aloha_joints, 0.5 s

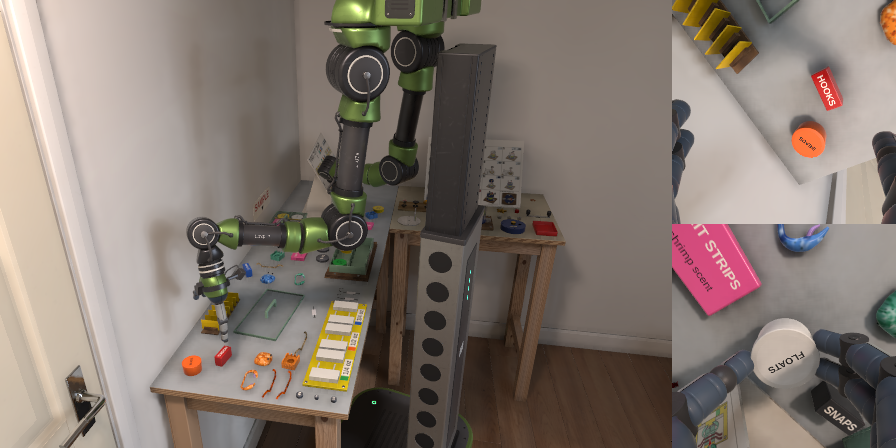R joints 20 2 81 -40 -81 -90, 425 -421 47, 0 0 -100, 25 97 0, 41, tips 0 -29 145, 12 29 147, -12 28 147. L joints 42 -1 102 -20 -107 -75, 370 467 143, 30 -16 -94, -82 45 -34, 126, tips 0 75 145, 12 -74 147, -12 -74 147. Torso joints 832. Base. Camera -384 1289 893, 40 -81 -42, -90 -44 -1
[0.730, -0.015, 1.782, -0.345, -1.868, -1.315, 1.00, 0.000, 0.075, 0.145, 0.012, -0.074, 0.147, -0.012, -0.074, 0.147, 0.351, 0.033, 1.414, -0.704, -1.413, -1.565, 0.32, 0.000, -0.029, 0.145, 0.012, 0.029, 0.147, -0.012, 0.028, 0.147, 0.832, 0.000, 0.000, 0.000]

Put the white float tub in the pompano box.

[0.731, -0.017, 1.784, -0.344, -1.867, -1.316, 1.00, 0.000, 0.075, 0.145, 0.012, -0.074, 0.147, -0.012, -0.074, 0.147, 0.264, -0.175, 1.758, -0.692, -1.478, -1.699, 0.21, 0.000, -0.019, 0.142, 0.012, 0.018, 0.145, -0.012, 0.019, 0.145, 0.832, 0.000, 0.000, 0.000]
